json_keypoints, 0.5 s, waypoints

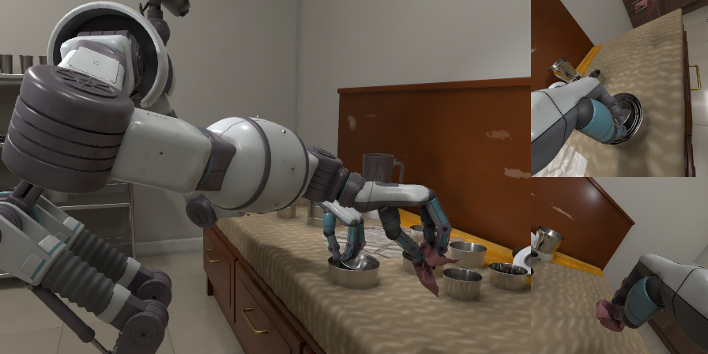R 689 -473 756, 47 -18 -86, 81 -31 51, 0, tips 19 39 152, 29 57 153, 6 58 153. L 644 -101 623, 0 0 -100, -76 65 0, 1, tips 22 -47 154, 30 -68 154, 6 -69 155. Base. Camera 278 -1213 1012, 14 98 -16, 99 -14 1
{"right": {"points": [632.7, -451.1, 859.5, 681.3, -469.7, 751.0, 697.5, -475.9, 761.1], "thumb": [18.8, 39.4, 152.2], "index": [29.4, 57.3, 153.1], "middle": [6.1, 58.4, 153.2]}, "left": {"points": [644.0, -101.1, 743.3, 635.9, -94.3, 623.3, 651.6, -107.8, 623.2], "thumb": [21.9, -47.4, 153.6], "index": [29.6, -68.3, 154.4], "middle": [5.6, -68.9, 154.6]}, "base": [0.0, 0.0, 0.000]}

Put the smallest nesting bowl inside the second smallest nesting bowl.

{"right": {"points": [632.8, -450.8, 859.4, 681.4, -469.8, 750.9, 697.5, -476.0, 761.0], "thumb": [24.5, 64.6, 143.5], "index": [28.5, 42.3, 146.2], "middle": [6.8, 51.6, 149.4]}, "left": {"points": [644.2, -101.1, 743.1, 630.6, -89.7, 623.1, 657.1, -112.5, 623.0], "thumb": [22.0, -39.7, 153.3], "index": [29.9, -77.1, 154.1], "middle": [5.3, -77.5, 154.2]}, "base": [0.0, 0.1, 0.000]}
